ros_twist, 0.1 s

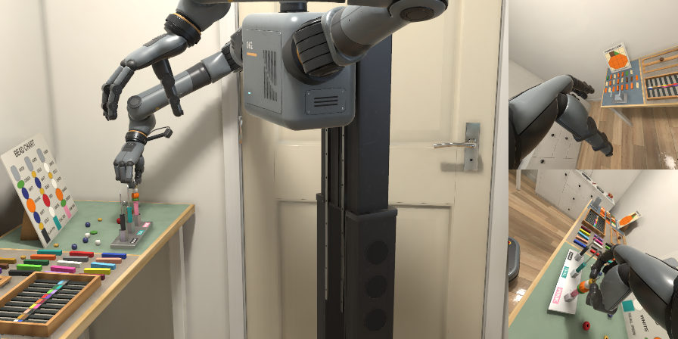R 335 -507 128, 3 5 -100, 67 74 6, 1, tips 17 32 107, 25 55 109, 6 44 65, -13 41 58. L 464 274 470, 6 -1 -100, -100 0 -6, 96, tips 17 13 122, 29 -106 123, 6 -107 125, -18 -107 121. Base. Camera 723 1416 639, -36 -90 -23, -93 38 -2

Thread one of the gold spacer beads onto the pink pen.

right_twist: {linear: {x: 0.000, y: 0.000, z: 0.000}, angular: {x: 0.00, y: 0.00, z: 0.00}}
right_gripper: {position: 0.000}
right_thumb: {thumb_x: -0.020, thumb_y: -0.020, thumb_z: 0.000}
right_index: {index_x: 0.000, index_y: 0.010, index_z: 0.010}
right_middle: {middle_x: 0.000, middle_y: 0.000, middle_z: 0.000}
right_ring: {ring_x: 0.000, ring_y: 0.000, ring_z: 0.000}
left_twist: {linear: {x: 0.000, y: 0.000, z: 0.000}, angular: {x: 0.00, y: 0.00, z: 0.00}}
left_gripper: {position: 0.096}
left_thumb: {thumb_x: 0.000, thumb_y: 0.000, thumb_z: 0.000}
left_index: {index_x: 0.000, index_y: 0.000, index_z: 0.000}
left_middle: {middle_x: 0.000, middle_y: 0.000, middle_z: 0.000}
left_ring: {ring_x: 0.000, ring_y: 0.000, ring_z: 0.000}
cmd_vel: {linear: {x: 0.000, y: 0.000}, angular: {z: 0.00}}
